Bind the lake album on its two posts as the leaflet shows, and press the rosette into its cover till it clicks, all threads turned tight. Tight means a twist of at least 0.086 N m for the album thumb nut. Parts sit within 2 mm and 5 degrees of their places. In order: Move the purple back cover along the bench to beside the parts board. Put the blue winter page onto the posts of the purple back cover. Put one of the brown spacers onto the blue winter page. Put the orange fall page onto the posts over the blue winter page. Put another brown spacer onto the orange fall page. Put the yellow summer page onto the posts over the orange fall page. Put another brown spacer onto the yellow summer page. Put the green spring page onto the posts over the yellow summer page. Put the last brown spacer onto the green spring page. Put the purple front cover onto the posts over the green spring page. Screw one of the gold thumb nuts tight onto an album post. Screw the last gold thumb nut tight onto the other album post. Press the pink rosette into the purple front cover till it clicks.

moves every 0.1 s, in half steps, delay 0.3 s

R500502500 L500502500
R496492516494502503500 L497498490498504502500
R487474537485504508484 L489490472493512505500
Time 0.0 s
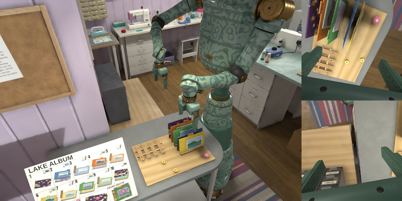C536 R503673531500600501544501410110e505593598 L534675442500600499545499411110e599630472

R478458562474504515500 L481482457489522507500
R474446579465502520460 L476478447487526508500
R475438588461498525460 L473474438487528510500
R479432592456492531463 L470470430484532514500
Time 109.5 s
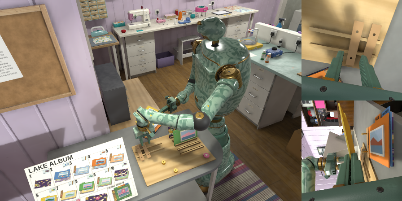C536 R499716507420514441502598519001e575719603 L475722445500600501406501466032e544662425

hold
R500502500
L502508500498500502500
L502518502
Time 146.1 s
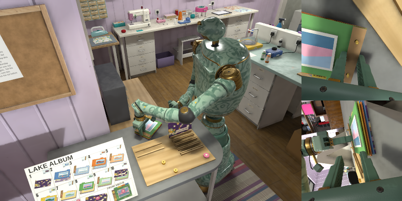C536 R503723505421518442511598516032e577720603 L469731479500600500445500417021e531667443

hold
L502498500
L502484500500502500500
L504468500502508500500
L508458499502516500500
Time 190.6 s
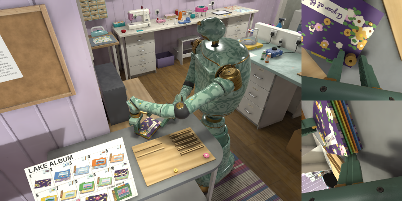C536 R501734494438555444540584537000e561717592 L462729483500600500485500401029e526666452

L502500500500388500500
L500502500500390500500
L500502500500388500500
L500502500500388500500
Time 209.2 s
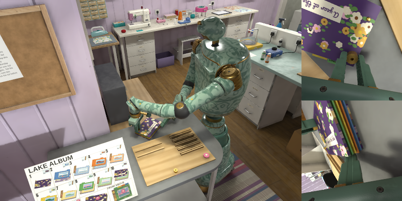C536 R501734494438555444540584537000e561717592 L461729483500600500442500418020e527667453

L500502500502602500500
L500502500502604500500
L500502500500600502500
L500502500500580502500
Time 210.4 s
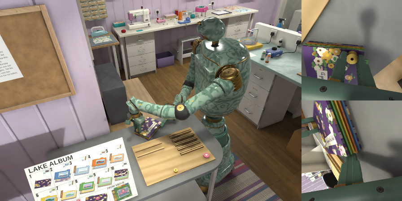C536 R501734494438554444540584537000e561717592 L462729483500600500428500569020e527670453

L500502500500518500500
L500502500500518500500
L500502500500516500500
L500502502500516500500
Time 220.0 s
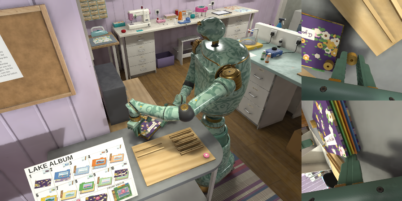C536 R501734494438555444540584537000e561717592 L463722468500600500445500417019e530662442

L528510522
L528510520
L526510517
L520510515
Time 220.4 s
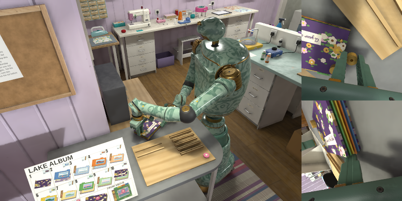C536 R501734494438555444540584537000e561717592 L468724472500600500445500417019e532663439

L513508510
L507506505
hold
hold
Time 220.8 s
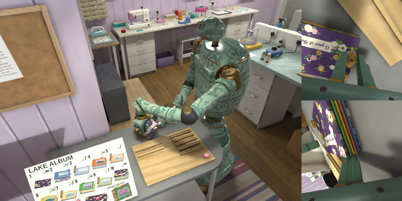C536 R501734494438555444540584537000e561717592 L472725475500600500445500417019e533664437

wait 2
L502500498
L505502495
L507502493
L509502495
L506502497
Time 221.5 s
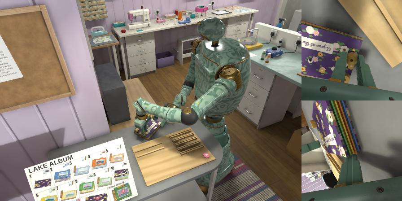C536 R501734494438555444540584537000e561717592 L473726475500600500445500417019e534664437

L504504497
L504506497
L504506497
L502506498
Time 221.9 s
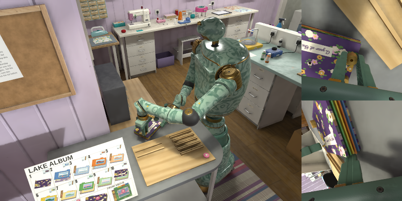C536 R501734494438554444540584537000e561717592 L474726474500600500445500417019e535664435

L500506500
L500508502
hold
L500508500
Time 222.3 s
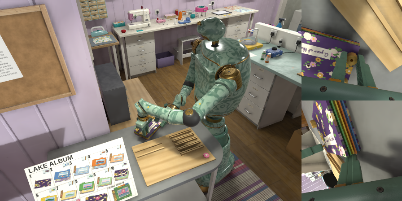C536 R501734494438555444540584537000e561717592 L474727473500600500445500417019e535664435

hold
hold
hold
L502504500500542500500
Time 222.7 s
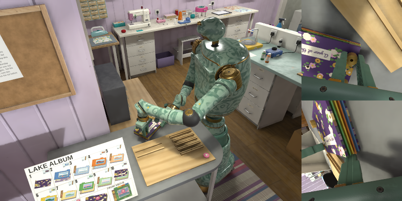C536 R501734494438554444540584537000e561717592 L474728473500600500445500417019e535665435

L502504500500584500500
L502504500502602500500
L502504500502606500500
L502504502502606500500
L502504502500604500500
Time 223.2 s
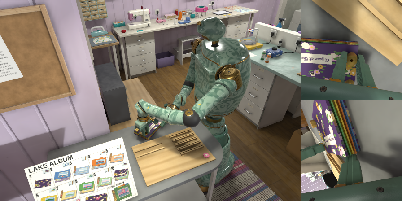C536 R501734494438555444540584537000e561717592 L474728473500600500417500444019e536666436

L502504502500606500500
L502504502502606500500
L502504500502604500500
L502504500502604500500
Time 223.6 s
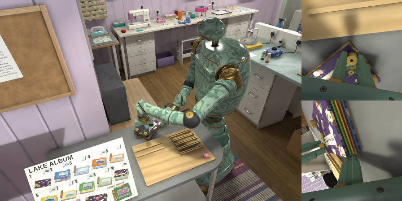C536 R501734494438555444540584537000e561717592 L474728473500600500402500518019e536669436

L502504500500606500500
L502504500500604500500
L502504500502604500500
L502504500502604500500
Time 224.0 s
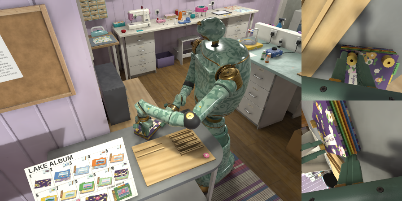C536 R501734494438555444540584537000e561717592 L474728473500600500442500581019e537671437

L502504500502604502500
L502502500502606500500
L502502500502604500500
L502504500502600500500
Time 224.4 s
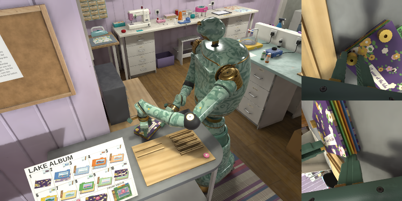C536 R501734494438555444540584537000e561717592 L474728473500600500515500599019e537673438

L502504500502578500500
L502502500500552500500
L500502500500526500500
hold
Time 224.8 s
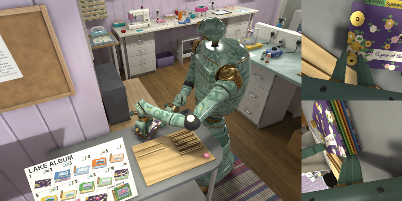C536 R501734494438554444540584537000e561717592 L474728473500600500578500563019e538675438

L500502500500502500500
hold
hold
L500504500500500500510
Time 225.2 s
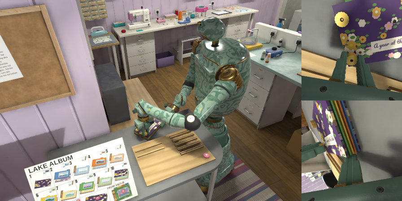C536 R501734494438554444540584537000e561717592 L474728473500600500587500549019e538675439

hold
hold
hold
L502500500500492500500
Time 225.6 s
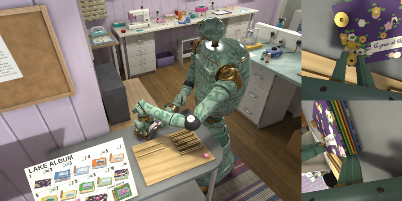C536 R501734494438554444540584537000e561717592 L474728473500600500588500548029e538675439

L502500500500456500500
L500502500500418500500
L500502500500398500500
L500500500500394500500
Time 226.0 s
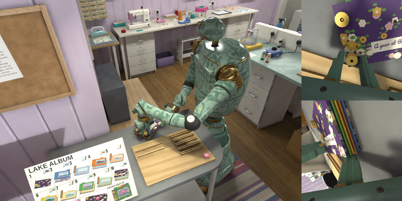C536 R501734494438555444540584537000e561717592 L474728473500600500585500553029e538675438

L502502500500396500500
L502502500498396500500
L500502500498394498500
L500500500500394500500
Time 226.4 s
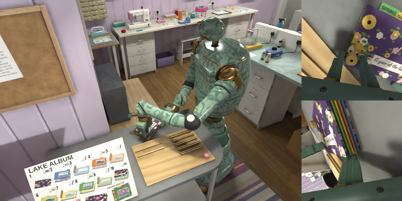C536 R501734494438554444540584537000e561717592 L474728473500600500527500596029e537673437

L500502500500396500500
L500502500500396500500
L500500502500396500500
L502500500500396498500
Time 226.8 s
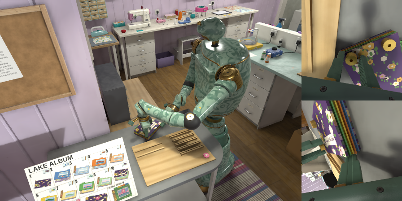C536 R501734494438555444540584537000e561717592 L474728473500600500451500587029e537671437

L502502500500394498500
L500502500498394498500
L500502500498396500500
L502502500500396500500
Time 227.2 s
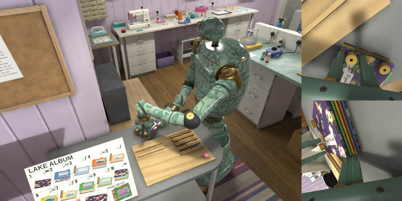C536 R501734494438554444540584537000e561717592 L474728473500600501404500528029e536669436

L502502500500396500500
L500500500500394498500
L500500500500396500500
L500502500498396500500e494480497
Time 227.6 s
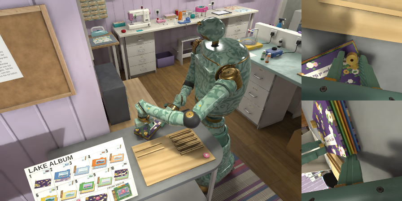C536 R501734494438554444540584537000e561717592 L474728473500600500412500453029e536667436

L500502500498396500500
L500502500500394498500
L502502500500396500500
L502502500500396500500
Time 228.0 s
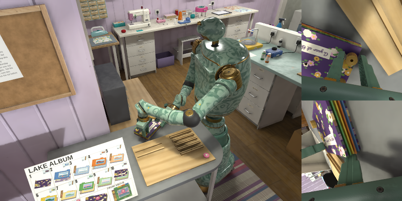C536 R501734494438554444540584537000e561717592 L474728473500600500470500405029e535664435

L500500500500396500500
L500500500500396500500
L500502500500394500500
L502502500500394500500
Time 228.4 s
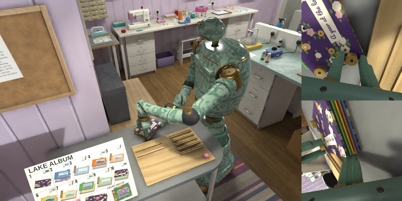C536 R501734494438555444540584537000e561717592 L474728473500600500545500411029e534662435

L502500500500396500500
L500500502500400500500
L500502500500422500500
L500502500500448500500
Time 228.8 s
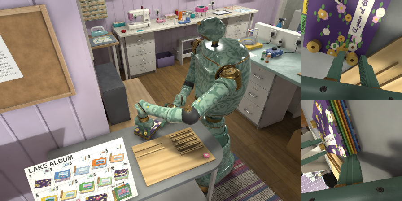C536 R501734494438555444540584537000e561717592 L474728473500600500595500469029e534659434

L502502500500474500500
L502502500500492500500
L500502500
L500502500500500500471
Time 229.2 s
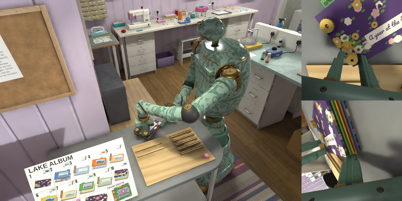C536 R501734494438555444540584537000e561717592 L474728473500600500598500519029e533658435

hold
hold
hold
L502502500500508500500
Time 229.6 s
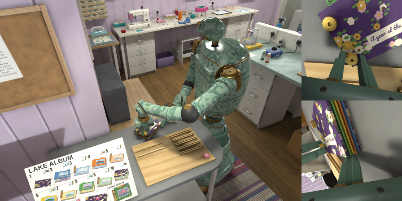C536 R501734494438555444540584537000e561717592 L474728473500600500598500521020e533658435

L502502500500544500500
L502502500500582500500
L500502502500600500500
L500502502500604500500
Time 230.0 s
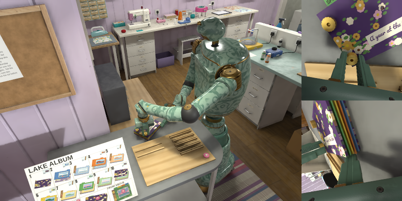C536 R501734494438555444540584537000e561717592 L474728473500600500600500507020e534658434

L500502502502606500500
L502502500502606500500
L502502500502604500500
L502502500500604500500
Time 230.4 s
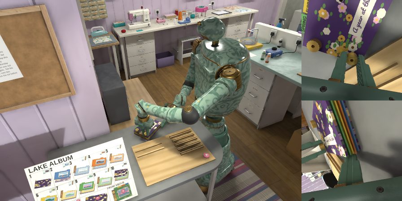C536 R501734494438555444540584537000e561717592 L474728473500600500577500437020e534661435

L500502500500606500500
L500502500502604500500
L500502500502604502500
L502502500502604502500
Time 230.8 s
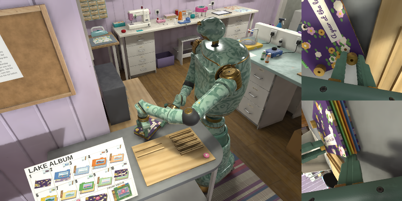C536 R501734494438555444540584537000e561717592 L474728473501600500511500401020e535664435

L502502500500604500500
L500502500500606500500
L500500502500606500500
L500500500500604500500
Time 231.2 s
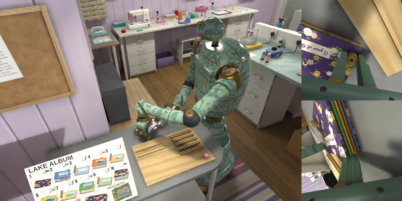C536 R501734494438555444540584537000e561717592 L474728473500600500438500421020e536666435

L502502500502604500500
L502502500502606500500
L502500502500604500500
L500500502500604500500
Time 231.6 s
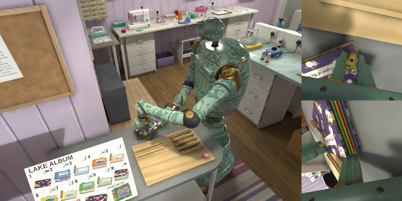C536 R501734494438555444540584537000e561717592 L474728473500600500401500488020e536668436

L500502502502604502500
L500502500502606502500
L502500500502606500500
L502500500500604500500e500500500
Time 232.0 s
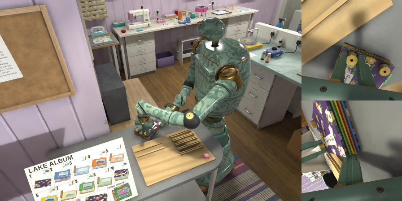C536 R501734494438555444540584537000e561717592 L474728473500600500420500560020e537671437

L500500502502604500500
L500500500502604500500
L502500500502604502500
L502500500502606502500
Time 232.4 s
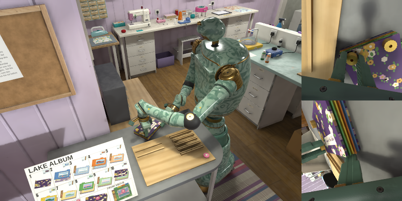C536 R501734494438555444540584537000e561717592 L474728473501600500486500599020e537672437

L500500500502606500500
L500500502500600500500
L502502502500578500500
L502502500502554500500
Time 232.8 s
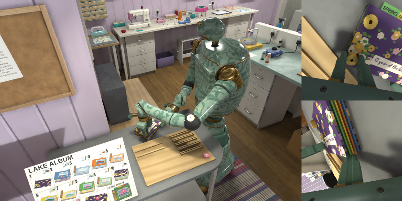C536 R501734494438555444540584537000e561717592 L474728473500600500552500586020e537673438

L502500500500528500500
L500500500500508500500
hold
hold
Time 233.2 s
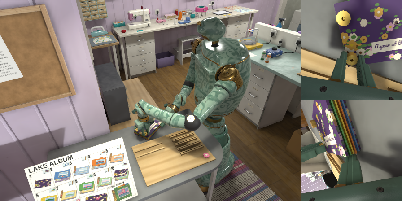C536 R501734494438555444540584537000e561717592 L474728473500600500588500548020e538675438

L502500500500500500510
hold
hold
hold
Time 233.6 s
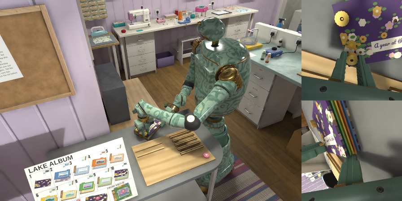C536 R501734494438555444540584537000e561717592 L474728473500600500588500548030e538675438

L500502500500492500500
L500502500500456500500
L500502500500418500500
L500502500500400500500
L502502500500396500500
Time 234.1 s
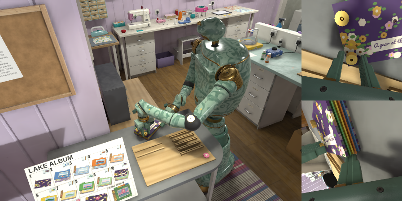C536 R501734494438555444540584537000e561717592 L474728473500600500585500553030e538675438

L502502500498394498500
L500502500498394498500
L500502502500396500500
L502502500500396500500
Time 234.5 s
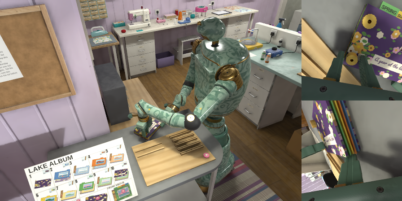C536 R501734494438555444540584537000e561717592 L474728473500600500527500596030e537673437

L502502498498396500500
L500500500498394500500
L500500502500394500500
L500502502500396500500
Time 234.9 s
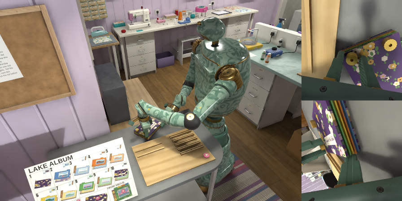C536 R501734494438555444540584537000e561717592 L474728473500600500452500588030e537671437

L502502500500396498500
L500500500500396498500
L500502500498396500500
L502502500498394500500
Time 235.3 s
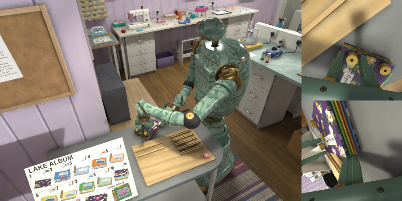C536 R501734494438555444540584537000e561717592 L474728473500600500407500538030e536669436

L502502498500394500500
L500500500500396500500
L500502500500396498500
L500502500500396498500
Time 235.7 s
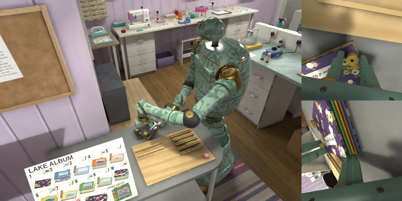C536 R501734494438555444540584537000e561717592 L474728473500600500412500453030e536667436

L500502500500394500500
L502500500498396500500
L502500500498396500500
L500500502500396500500
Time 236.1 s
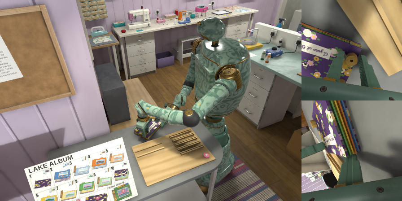C536 R501734494438555444540584537000e561717592 L474728473500600500470500405030e535665435

L500502500500396500500
L502502500500394500500
L502502500500394500500
L500502500500396500500
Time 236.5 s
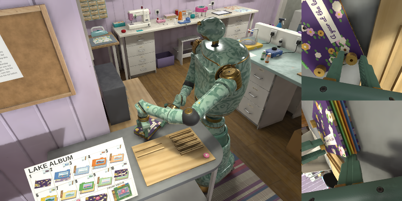C536 R501734494438555444540584537000e561717592 L474728473500600500546500411030e534662435

L500502500500396500500
L500500500500400500500
L502500500500420500500
L502502500500448500500
